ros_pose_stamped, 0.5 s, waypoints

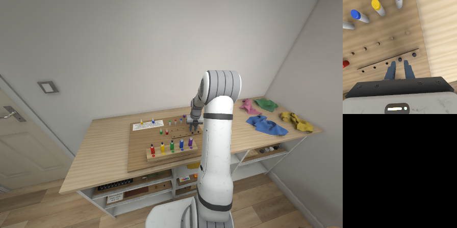R 558 -144 70, 1 0 -100, -22 -97 0, 22. Base. Camera 8 133 679, 77 -16 -62, -20 -98 0
pose: {position: {x: 0.5578, y: -0.1440, z: 0.0699}, orientation: {x: 0.994, y: -0.113, z: 0.003, w: 0.000}}
gripper: {position: 0.0224}
base: {forward: 0.0000, left: 0.0000, turn_left: 0.000}

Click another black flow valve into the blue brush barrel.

pose: {position: {x: 0.5587, y: -0.1441, z: 0.0490}, orientation: {x: 0.994, y: -0.113, z: 0.003, w: 0.000}}
base: {forward: 0.0001, left: 0.0000, turn_left: 0.000}
